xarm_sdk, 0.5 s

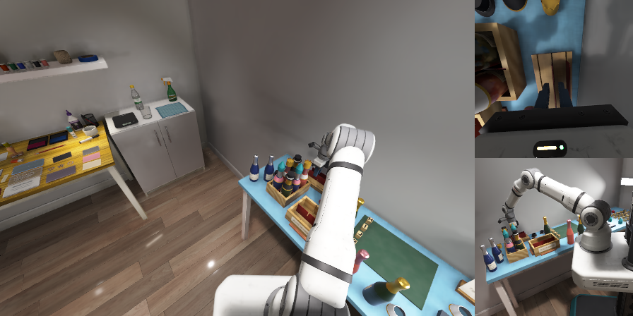R 679 -283 71, 0 0 -100, 63 -77 1, 17. Base. Head 1 42. Camera 8 151 775, 75 1 -66, 2 -100 0
arm.set_servo_cartesian([679.3, -283.4, 71.4, 179.6, 0.0, 39.4])
arm.set_gripper_position(135)
base.move(0.0, 0.0, 0.0)
head.move(0.9, 41.6)

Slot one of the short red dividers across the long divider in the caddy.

arm.set_servo_cartesian([679.4, -283.7, 54.2, 179.6, -0.1, 39.4])
arm.set_gripper_position(3)
base.move(0.2, 0.0, 0.0)
